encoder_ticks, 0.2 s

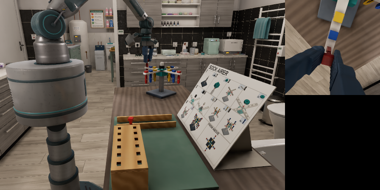R joints -14 46 87 0 47 -90, 632 155 216, -1 -1 -100, -97 -26 1, 18. Torso joints 338. Base. Camera -20 -1060 413, 43 85 -31, 89 -46 -1
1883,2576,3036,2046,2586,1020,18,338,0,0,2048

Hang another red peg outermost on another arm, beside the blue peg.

1884,2601,3039,2046,2557,1019,0,337,0,0,2048
